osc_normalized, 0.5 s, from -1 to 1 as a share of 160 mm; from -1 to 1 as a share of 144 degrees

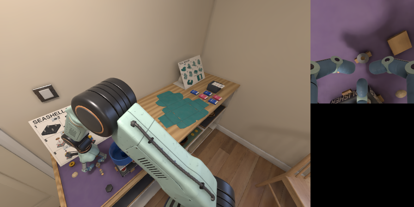R 469 215 905, -1 -1 -100, 50 -87 0, 25, tips 0 -21 132, 18 10 132, -18 10 132. Base. Camera 34 154 1571, 58 -50 -64, -65 -76 0

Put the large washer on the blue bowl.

[0.002, 0.001, -0.037, 0.000, 0.000, 0.001, 0.65, 0.000, 0.000, 0.000, 0.000, 0.000, 0.000, 0.000, 0.000, 0.000, 0.000, 0.000, 0.000]
